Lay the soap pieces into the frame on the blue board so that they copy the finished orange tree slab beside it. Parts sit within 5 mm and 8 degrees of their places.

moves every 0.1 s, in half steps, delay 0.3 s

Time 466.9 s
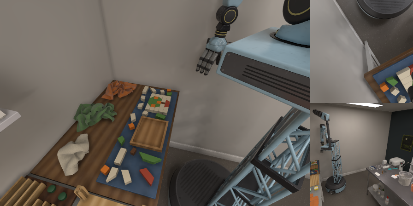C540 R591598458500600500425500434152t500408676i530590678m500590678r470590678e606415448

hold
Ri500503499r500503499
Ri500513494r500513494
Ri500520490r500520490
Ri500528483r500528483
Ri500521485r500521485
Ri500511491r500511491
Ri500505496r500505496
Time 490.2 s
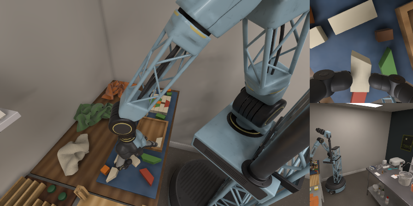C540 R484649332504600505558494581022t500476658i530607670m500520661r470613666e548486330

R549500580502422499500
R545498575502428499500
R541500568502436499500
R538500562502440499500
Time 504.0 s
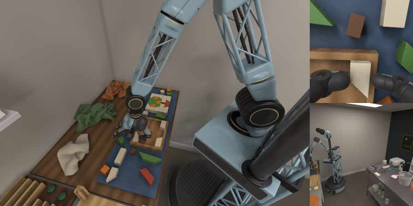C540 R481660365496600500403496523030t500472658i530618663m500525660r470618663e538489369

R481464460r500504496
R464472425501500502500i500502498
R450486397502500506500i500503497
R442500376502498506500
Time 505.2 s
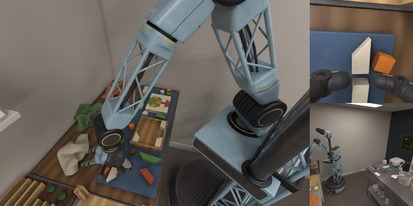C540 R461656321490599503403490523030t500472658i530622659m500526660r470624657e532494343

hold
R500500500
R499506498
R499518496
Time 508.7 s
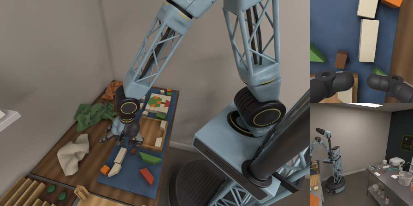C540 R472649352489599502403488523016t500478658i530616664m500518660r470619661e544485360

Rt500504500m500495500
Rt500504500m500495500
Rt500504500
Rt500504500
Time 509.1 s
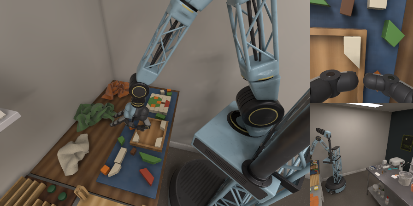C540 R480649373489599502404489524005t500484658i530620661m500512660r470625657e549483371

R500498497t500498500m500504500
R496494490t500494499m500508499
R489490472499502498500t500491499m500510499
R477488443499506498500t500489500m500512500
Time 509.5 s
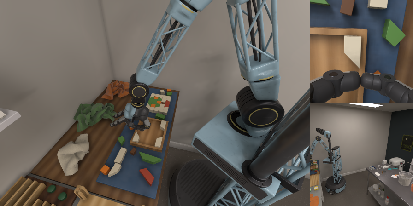C540 R480649372489599503404489524000t500488658i530620661m500508661r470625657e549483370

R465488414499508496500t500489500m500511500
R457490394499510496500t500492501
R455498385499510496500t500495500m500504500
R455510382499510496500t500498500
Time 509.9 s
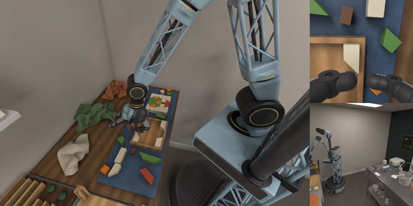C540 R478648367490599502404490526015t500480658i530620661m500518660r470625657e548483367

R455524385499510496500
R459538395497508497500
R466542413497506497500
R478536442499504498500
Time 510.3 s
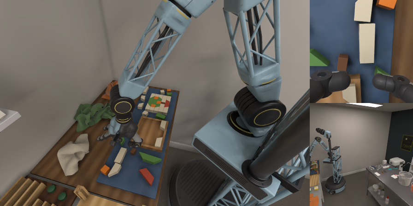C540 R469647344494600503406493533030t500473658i530620661m500525660r470625657e542486355

R489526470497504500500
R496512490
R499504498498500501500
hold
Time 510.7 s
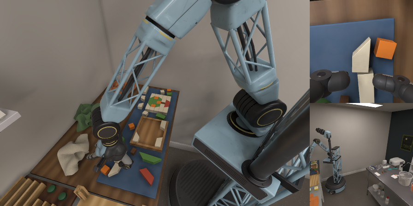C540 R462655326497600502407496537030t500472658i530620661m500526660r470625657e532494345

hold
R501512502500498500500
R503524503
R501528502500498500500
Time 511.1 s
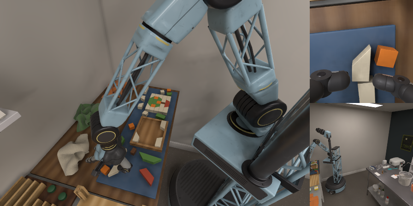C540 R462657324496600502408496538030t500472658i530620661m500526660r470625657e530496344

R501520502
R501510502
hold
R500500500
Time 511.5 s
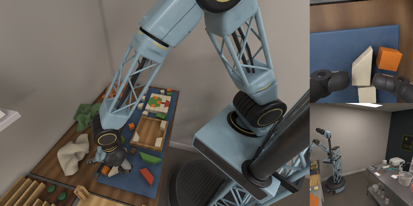C540 R462661324497600502407496537030t500472658i530620661m500526660r470625657e528498344

hold
Rt500503500m500499500
Rt500506500m500495500
hold
Rm500495500
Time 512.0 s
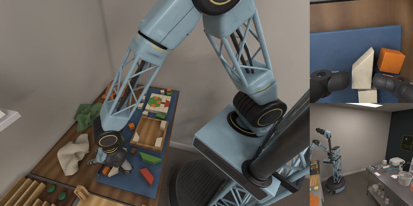C540 R462662324496600502407496537030t500472658i530620661m500526660r470625657e527498344

Rt500499500m500501500
Rt500499499i500504497m500497499r500499501
R500498500t500500498i500500499m500496498r500495504
R500486500t500501499i500497502r500493506
R500468500i500493505r500493506
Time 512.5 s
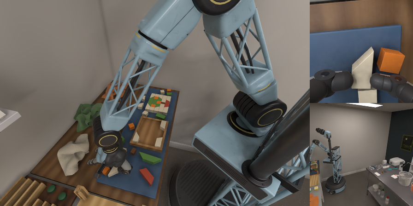C540 R462662324496600502407496537022t500477658i530620661m500522660r470625657e527498344

R501450502t500502500i500492506r500492506
R504444507i500492506m500497499r500494504
R511452530500498500500i500492505r500497502
R523468557t500503499i500493504r500496503
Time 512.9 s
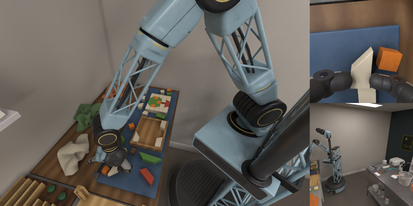C540 R462659324496600502407496537022t500476657i530618663m500521659r470619662e529497344

R536486590500496500500m500496499r500494504
R543494613500494500500r500496503
R549500629499494498500
R551500631499494498500
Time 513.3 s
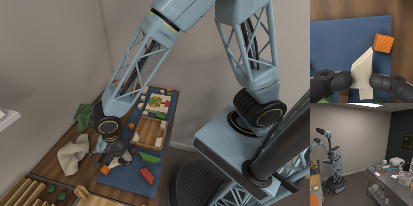C540 R464650330496600502407496536022t500476658i530608669m500521660r470613667e536491349

R551500631502494499500
R549498629502494499500r500501499
R552502630502494499500
R552506630502494499500
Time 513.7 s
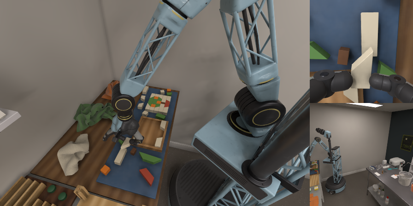C540 R474649355496600501405496532022t500476658i530606670m500521660r470609669e542486363

R547510621502494499500r500499501
R541514605502494499500
R528514574
R516510539r500501499
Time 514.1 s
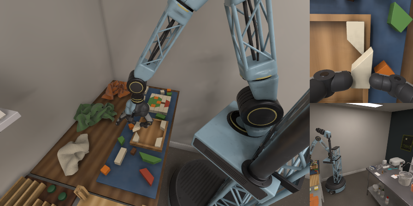C540 R484650381496600501404496527022t500476658i530606670m500521660r470610669e549484376

R505504514
R501500504500500500500
Rr500499500
hold
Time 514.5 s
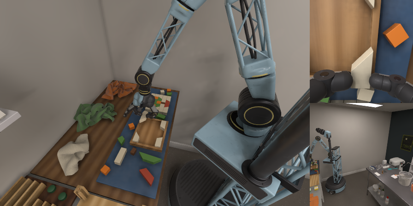C540 R490652398496600501403496525022t500476658i530606670m500521660r470609670e551485385

R500500497r500497502
R500502497
R502502496t500502499i500501500r500499501
R502504496500498500500m500497499
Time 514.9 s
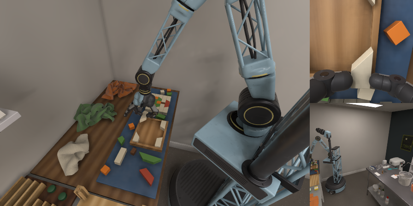C540 R490652398496600501403496525022t500476658i530606670m500521660r470608669e551485385

R500506497i500502499r500501499
R502512499r500502499
R500520500i500502499r500502498
R500524500
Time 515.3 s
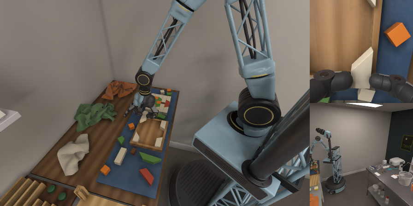C540 R490653397496600501403496524022t500476658i530607670m500521660r470607670e550485385

R500524500i500501499r500501499
R500516503
R500510503
R497506505498500501500
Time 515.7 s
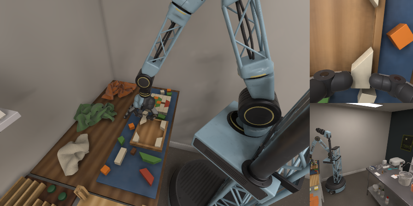C540 R490657397496600501403496524022t500476658i530609669m500521660r470608669e547487386

hold
R498500504
hold
hold
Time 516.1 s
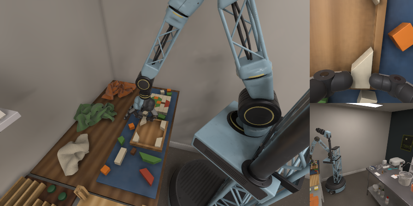C540 R490659398496600501403496524022t500476658i530609668m500521660r470610668e545488387

hold
Rt500501499m500498499
R500500500t500499500m500499500
Rm500501500
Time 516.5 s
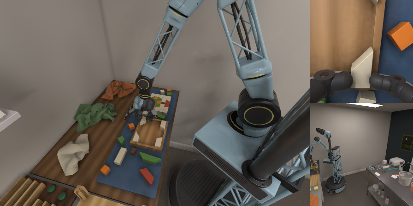C540 R489659398496600500403496524022t500476658i530609668m500521660r470610668e545489388

Rt500499500
Rt500498500i500504498m500503500r500503498
Rt500497500i500509494m500504500r500509494
Ri500511492r500511492
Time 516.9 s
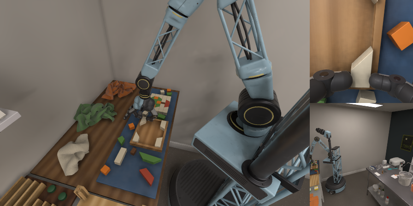C540 R489659398496600500403496524022t500476658i530609668m500521660r470610668e545489388

Ri500510492r500510492
R500492500r500507494
R502480499i500504496
R504468483500488500500
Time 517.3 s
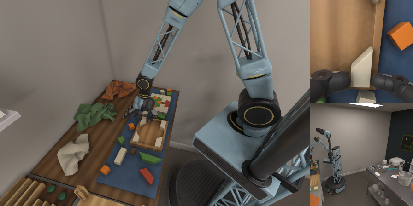C540 R489659398496600500403496524029t500473658i530619662m500525660r470619662e545489388

R507464462500472500500
R511472424500446500500i500501499r500501499
R514484392500424500500
R517494371502410499500
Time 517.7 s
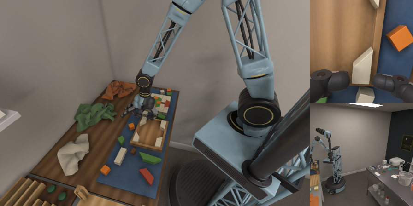C540 R490655396496600500402496518030t500472658i530624657m500525660r470624658e548487387

R521498362502404499500
R521504360499402498500
R521510362497402500500
R519516369497408500500
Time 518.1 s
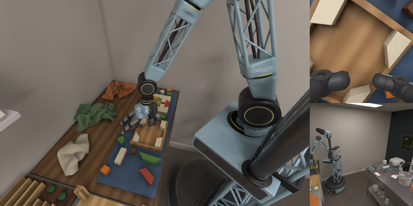C540 R493652374496600499407496465030t500472658i530624657m500525660r470625657e553483382

R516520382497418500500
R513518417499442498500
R507514454500468500500
R503508482498488501500
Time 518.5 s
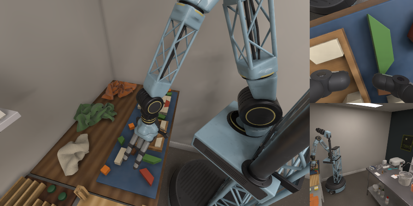C540 R498654347498600497449497414030t500472658i530624657m500525660r470625657e549484376

hold
hold
hold
R502512499499502498500
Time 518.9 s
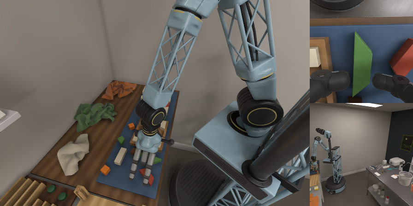C540 R499657338498600497469497405030t500472658i530624657m500525660r470625657e544486372

R502524499500504500500
R499528498
R500522497
hold
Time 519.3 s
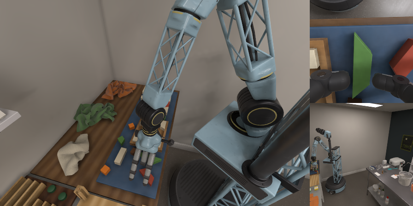C540 R499658338499600496468496405030t500472658i530624657m500525660r470625657e543486373

R501504502
hold
hold
Rt500502500m500498500
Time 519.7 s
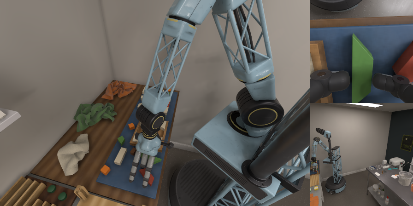C540 R499662338498600496468496405030t500472658i530624657m500525660r470625657e539489370

Rt500505500m500495500
Rm500495500
Rt500504500m500495500
Rt500499500m500500499
Rt500500499i500499502m500496498r500498502
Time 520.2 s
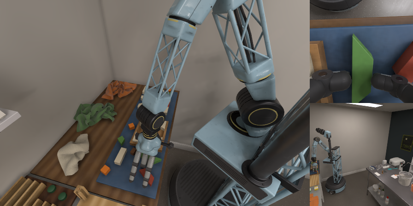C540 R499662338498600496468496405024t500475658i530624657m500523660r470625657e539489370

R500498500i500496504r500493506
R500484500t500502499i500493506m500495498r500493506
R500468503i500493506r500492506
R499452508500506500500i500492506m500496499r500492506
R496444517499516498500i500492506r500492506
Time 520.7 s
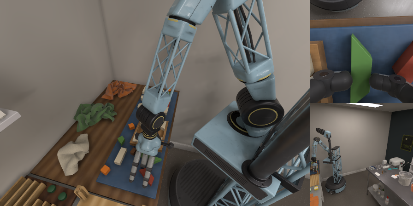C540 R499662338498600496468496405022t500475658i530623658m500520660r470623659e539489370

R488452537499538498500i500493505r500492505
R483468560500558500500i500494504
R479486577500572500500t500503498r500496502
R477494584500578500500
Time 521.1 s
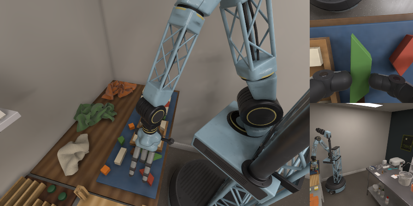C540 R499653339498600496463496407022t500475658i530614666m500520660r470613666e548484373

R476500588500582500500i500497501r500498501
R476502588502584499500
R476504585502582499500
R476508585501580502500
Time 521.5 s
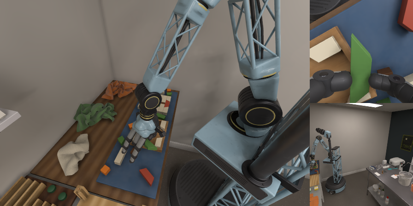C540 R494649353497600497425496435022t500475658i530608669m500520660r470607670e553482375

R478512581501576502500
R481512570503566500500
R487510549502546499500
R493508525501526502500
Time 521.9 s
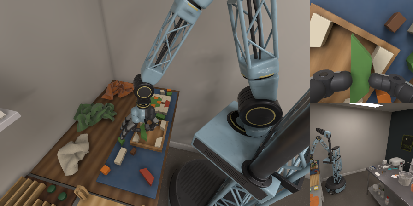C540 R489650371496600499401496488022t500475658i530606670m500520661r470605670e552483377

R499504511501510502500
hold
hold
hold
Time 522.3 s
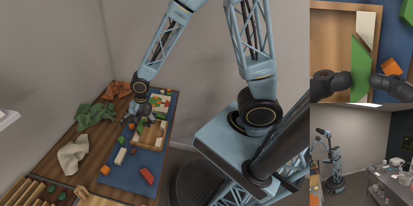C540 R486652382497600500403497524022t500475658i530606670m500520661r470605670e548485378

R499500496501498502500
R498502494500498503500t500502500r500501500
R499504496500498503500i500501500r500502499
R502506499i500502499
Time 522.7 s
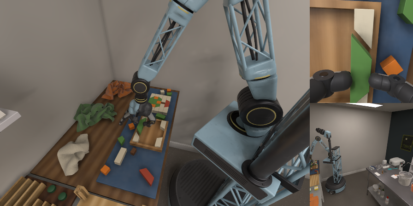C540 R486652382496600501403496525022t500475658i530606670m500520661r470605670e548485377

R502512499t500503499i500502499m500496498r500502499
R499520498i500502499
R500524500r500502499
R500524500t500502499
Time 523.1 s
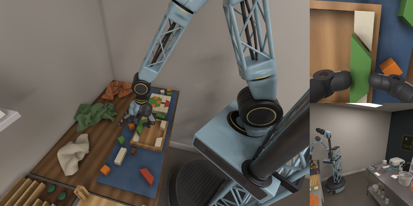C540 R486654381495600501403494524022t500475659i530607670m500520660r470607670e547485377

R500516500i500501499
R497510503
R496504501
hold
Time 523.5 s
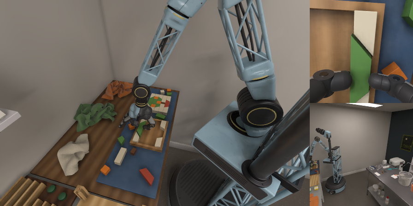C540 R486658381495600501403495524021t500475659i530609669m500520660r470609669e543487377

hold
R498500501
hold
hold
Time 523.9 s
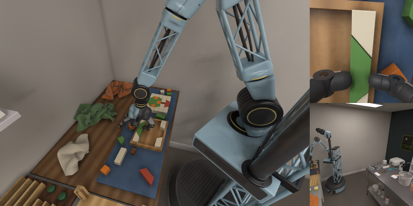C540 R485659381495600501403495524021t500475659i530610668m500520660r470609669e542488378

R500500500t500502499m500497499r500501499
Rt500501500m500499500r500501500
R500502500t500499500m500501500r500500501
Rr500499501
Rt500498500m500502500r500499500
Rm500502500r500499500
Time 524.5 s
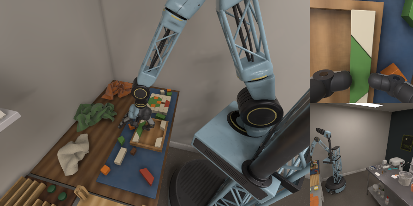C540 R485659381495600501403494524022t500475659i530610668m500520661r470610668e542488378

Rt500497500i500503498m500505500r500503498
R500498500i500509494r500509493
R500490500t500499499i500510493r500511491
R503480503i500510493r500511492
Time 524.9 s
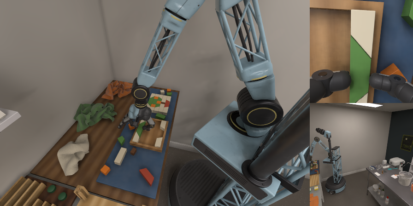C540 R485660381495600501403494524025t500474659i530610668m500521661r470609669e542488378

R506472519500504500500i500507495r500508494
R509468540500510500500i500504496
R513476579499518498500r500502499
R520492610500524497500i500503497
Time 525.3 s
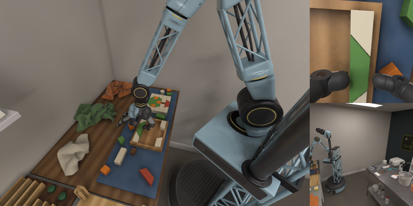C540 R485658381494600501403494524030t500472658i530620661m500525661r470620661e543487378

R523508626500526497500i500503497
R522516616499526498500i500503497r500501499
R518516585500518500500i500503497
R509512550502510499500i500503497
